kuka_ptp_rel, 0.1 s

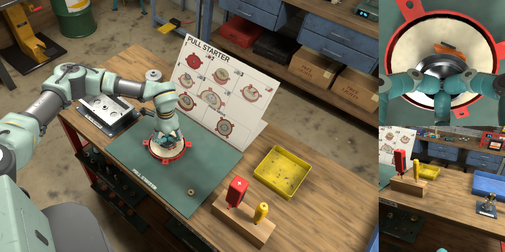R joints -23 36 67 126 -89 88 -131, 314 -410 312, 79 60 -12, 52 -76 -38, 142, tips 0 -82 147, 71 41 147, -71 41 147. L joints 68 56 -80 91 -132 99 73, 501 366 57, 0 0 -100, 37 93 0, 5, tips 0 11 132, 9 -5 133, -9 -5 131. Torso joints 450. Base. Camera 251 -227 950, 31 54 -78, 88 -47 3

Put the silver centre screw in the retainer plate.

R: PTP_REL {A1 -0.02, A2 -0.02, A3 0.05, A4 0.00, A5 0.03, A6 0.03, A7 -0.03}
L: PTP_REL {A1 0.11, A2 0.14, A3 0.01, A4 0.16, A5 0.02, A6 0.12, A7 -0.05}
L: GRIP(0.0)
